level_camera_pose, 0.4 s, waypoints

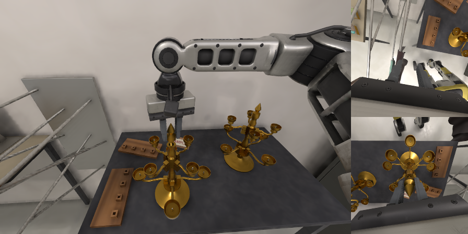R -13 251 294, 0 100 1, -96 0 -29, 27. L -384 188 80, -1 98 21, 100 0 2, 38. Base. Head -21 33. Camera 558, 0 54 84, 100 0 0
R497563324500600501404500471027 L404547270499598521600500502038 B500500500 E500500

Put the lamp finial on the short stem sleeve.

R497564324500600501404500471000
